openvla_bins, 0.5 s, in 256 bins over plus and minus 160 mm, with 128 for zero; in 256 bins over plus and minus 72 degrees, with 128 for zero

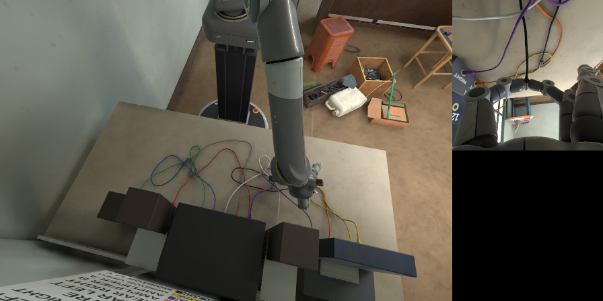R 302 145 772, 48 36 80, 22 -93 29, 4, tips 0 -17 158, 30 104 173, 0 11 161, -30 95 176. Base. Camera 863, 0 -43 -90

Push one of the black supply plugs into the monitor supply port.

144 134 105 128 156 176 0 128 132 124 128 128 128 128 122 122 128 128 128 128 128 128
